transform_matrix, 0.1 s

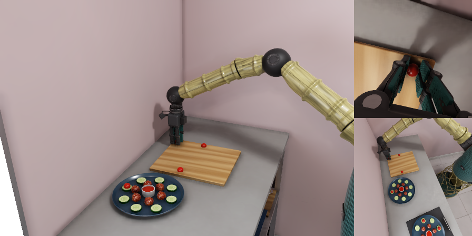R 921 -446 836, -1 0 -100, -10 -99 0, 24. Base. Camera 383 1049 1659, 31 -86 -41, -94 -33 -1
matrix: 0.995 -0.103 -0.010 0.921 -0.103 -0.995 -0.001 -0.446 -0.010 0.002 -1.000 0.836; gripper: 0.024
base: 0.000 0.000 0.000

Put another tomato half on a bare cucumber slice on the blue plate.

matrix: 0.995 -0.103 -0.009 0.919 -0.103 -0.995 -0.002 -0.437 -0.008 0.003 -1.000 0.864; gripper: 0.022
